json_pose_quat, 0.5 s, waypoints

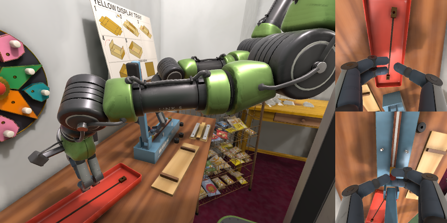R 541 114 90, -1 -1 -100, -99 -17 1, 2, tips 0 -10 129, 12 9 130, -12 9 131. L 589 390 77, 6 -2 -100, 93 -35 7, 9, tips 0 14 129, 12 -13 131, -12 -13 131. Base. Camera 296 620 382, 31 -88 -35, -94 -34 2
{"right": {"position": [0.541, 0.114, 0.090], "rotation": [0.006, 0.764, -0.645, 0.000], "gripper": 0.002, "thumb": [0.000, -0.010, 0.129], "index": [0.012, 0.009, 0.130], "middle": [-0.012, 0.009, 0.131]}, "left": {"position": [0.589, 0.390, 0.077], "rotation": [0.028, 0.823, 0.568, 0.020], "gripper": 0.009, "thumb": [0.000, 0.014, 0.129], "index": [0.012, -0.013, 0.131], "middle": [-0.012, -0.013, 0.131]}, "base": [0.000, 0.000, 0.000]}

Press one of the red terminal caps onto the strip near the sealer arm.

{"right": {"position": [0.542, 0.117, 0.085], "rotation": [0.002, 0.765, -0.644, -0.001], "gripper": 0.000, "thumb": [0.000, -0.007, 0.127], "index": [0.012, 0.006, 0.129], "middle": [-0.012, 0.006, 0.129]}, "left": {"position": [0.589, 0.389, 0.078], "index": [0.012, -0.012, 0.130], "middle": [-0.012, -0.012, 0.130]}}
